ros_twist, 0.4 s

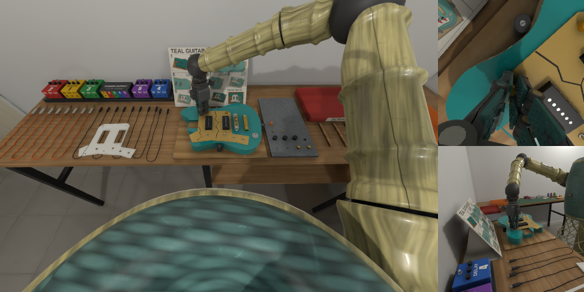R 718 163 81, 0 0 -100, -79 -61 0, 8. Base. Head 7 55. Camera 122 8 634, 57 7 -82, 12 -99 0

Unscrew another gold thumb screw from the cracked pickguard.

twist: {linear: {x: 0.000, y: 0.000, z: 0.000}, angular: {x: 0.00, y: -0.01, z: 2.02}}
gripper: {position: 0.000}
cmd_vel: {linear: {x: 0.000, y: 0.000}, angular: {z: 0.000}}
head: {pan: 0.00, tilt: 0.00}
